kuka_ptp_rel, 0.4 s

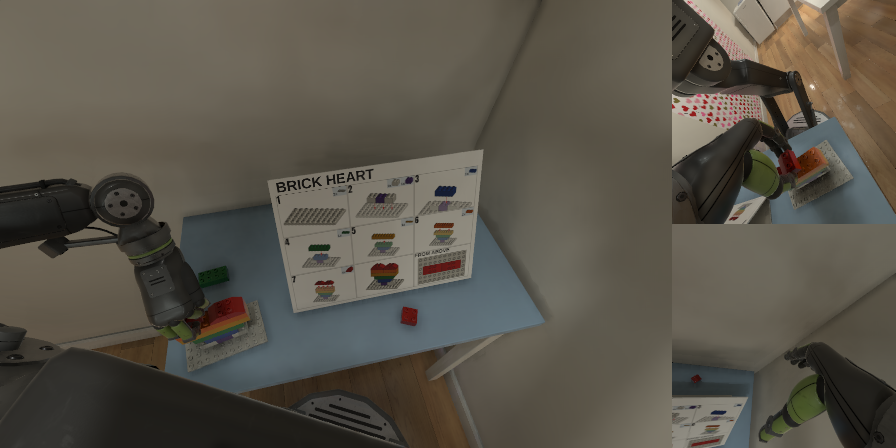R joints 109 17 -59 64 -117 104 -141, 585 -109 550, -1 0 -100, 100 0 -1, 96, tips 15 -12 123, 21 106 124, 4 106 125, -13 107 122, -28 104 102. L joints 22 89 -44 132 107 -79 -108, 205 310 149, 10 2 -99, 80 59 9, 27, tips 15 -25 124, 23 -67 126, 6 -67 125, -10 -43 56, -22 -42 50. Torso joints 471. Base. Camera 94 20 651, 58 15 -80, 25 -97 0

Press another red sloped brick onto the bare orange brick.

R: PTP_REL {A1 0.00, A2 0.08, A3 0.03, A4 0.16, A5 0.03, A6 0.06, A7 0.06}
L: PTP_REL {A1 -0.81, A2 -4.52, A3 -0.95, A4 -3.21, A5 -2.80, A6 -2.60, A7 -0.42}
L: GRIP(12.1)
